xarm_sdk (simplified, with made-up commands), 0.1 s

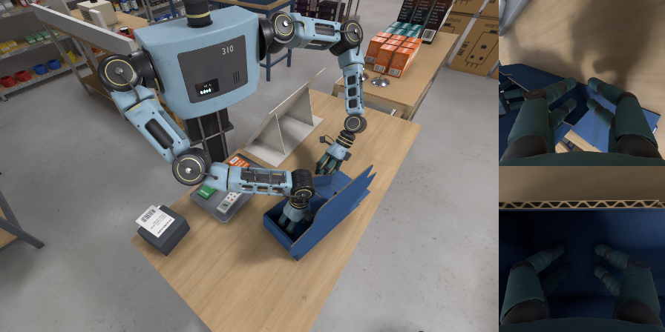R 436 63 816, 0 -1 -100, -12 99 -1, 41, tips 19 -32 130, 19 25 129, -19 25 129, -19 -29 130. L 338 285 837, 7 -59 -81, -9 80 -59, 15, tips 19 16 131, 19 -15 131, -19 -16 131, -19 16 131. Base. Camera 714 -245 1566, -59 32 -74, 53 85 -6
right.set_servo_cartesian([436.2, 63.2, 815.9, -179.6, 0.1, -173.4])
right.set_gripper_position(310)
right.move_thumb(18.5, -31.9, 129.8)
right.move_index(18.6, 25.0, 129.1)
right.move_middle(-18.6, 25.3, 129.2)
right.move_ring(-18.6, -29.1, 129.7)
left.set_servo_cartesian([337.9, 285.0, 837.4, -143.6, 0.0, -173.3])
left.set_gripper_position(114)
left.move_thumb(18.6, 15.7, 131.3)
left.move_index(18.6, -15.4, 131.0)
left.move_middle(-18.6, -15.7, 131.3)
left.move_ring(-18.6, 15.5, 131.4)
base.move(0.0, 0.0, 0.0)

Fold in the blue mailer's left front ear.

right.set_servo_cartesian([434.8, 62.7, 805.0, -179.9, 0.1, -173.5])
right.set_gripper_position(377)
right.move_thumb(18.6, -33.0, 130.8)
right.move_index(18.6, 32.7, 130.9)
right.move_middle(-18.6, 32.0, 130.6)
right.move_ring(-18.6, -32.3, 130.3)
left.set_servo_cartesian([374.0, 269.9, 837.6, -146.2, 0.1, -173.3])
left.set_gripper_position(117)
left.move_index(18.6, -15.9, 131.5)
left.move_middle(-18.6, -15.8, 131.4)
base.move(-0.2, 0.0, 0.0)
